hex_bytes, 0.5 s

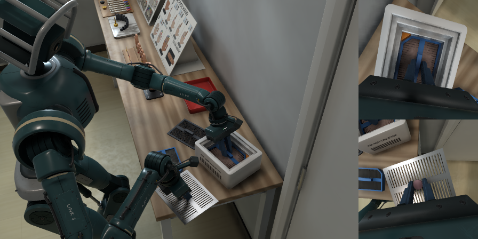R -26 971 696, 33 93 19, 52 -1 -85, 23. L 129 1030 919, 22 93 -29, -80 0 -60, 16. Base. Camera 1095, -3 68 73, 100 5 0

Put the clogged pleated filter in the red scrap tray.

800800800800800800FF182C80178F800800800FFF800800800
